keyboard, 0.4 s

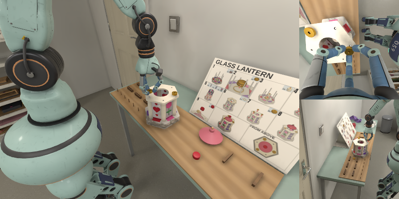R -24 316 517, 0 100 0, -100 0 4, 19, tips 0 -18 146, 16 9 146, -14 8 146. Base. Camera 513, -4 58 81, 100 7 0

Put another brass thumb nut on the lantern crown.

> f2 x15 thumb 0 1 1 index -1 0 -1 middle 0 -1 -1
